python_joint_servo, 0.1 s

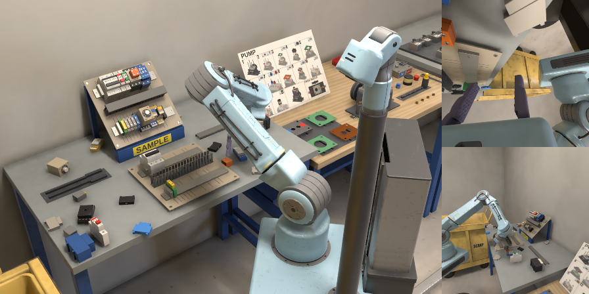R joints 24 52 -63 115 17 101 127, 250 -321 89, 6 52 -85, -100 9 -2, 66. Torso joints 529. Base. Camera 62 1122 1089, 16 -82 -55, -98 -17 -3
arm.servo_j([0.422, 0.910, -1.106, 2.012, 0.295, 1.762, 2.225])
arm.gripper.move(0.066)
torso.move(0.529)
base.move(0.000, 0.000, 0.000)

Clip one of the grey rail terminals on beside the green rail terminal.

arm.servo_j([0.515, 0.954, -1.066, 1.963, 0.256, 1.708, 2.127])
